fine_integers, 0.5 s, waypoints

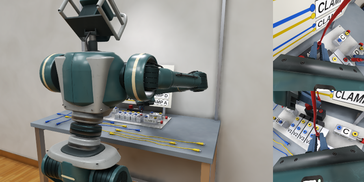R 525 2 101, 57 47 -67, 64 -77 0, 10. L 644 81 104, 47 -55 -69, -76 -64 -1, 10. Base. Camera -675 -526 462, 89 42 -19, 42 -91 -1
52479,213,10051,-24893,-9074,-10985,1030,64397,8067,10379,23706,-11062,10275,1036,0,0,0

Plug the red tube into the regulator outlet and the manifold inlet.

52579,409,7811,-24914,-8984,-10741,0,64467,7911,8460,23793,-11033,10015,0,-5,2,0
